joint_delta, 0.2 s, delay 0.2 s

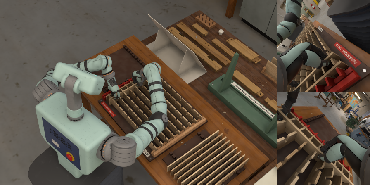R joints 71 9 -40 62 96 -86 -7, 530 103 52, -6 1 -100, 14 99 1, 1, tips 13 31 104, 18 45 105, 4 44 105. L joints 38 46 -27 116 121 -103 -13, 382 132 53, -1 -3 -100, 21 98 -3, 1, tips 12 -34 105, 17 -48 105, 3 -48 106. Torso joints 249. Base. Camera -418 -753 1585, 46 41 -78, 66 -75 0

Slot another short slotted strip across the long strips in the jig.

R494494499489493510486499t500500500i500499499m500500499 L491495498494489503488499t500499499i500500500m500500499 B500500500
